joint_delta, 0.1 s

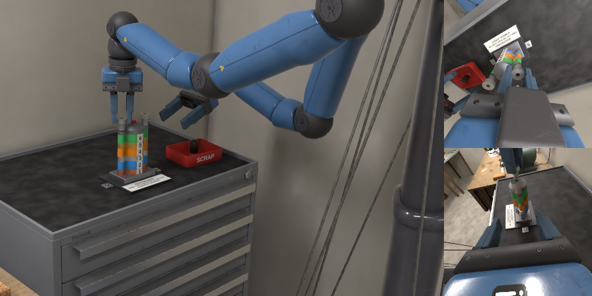R joints 35 7 98 67 -100 102, 510 -270 139, 47 78 -42, 86 -51 0, 72. L joints -33 52 52 0 -105 146, 606 -126 173, 0 0 -100, 92 39 0, 26. Torso joints 839. Base. Camera 46 1407 705, 18 -92 -35, -97 -22 6

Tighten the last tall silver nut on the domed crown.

R500500501500500500500 L500498503501498210489 B500500500
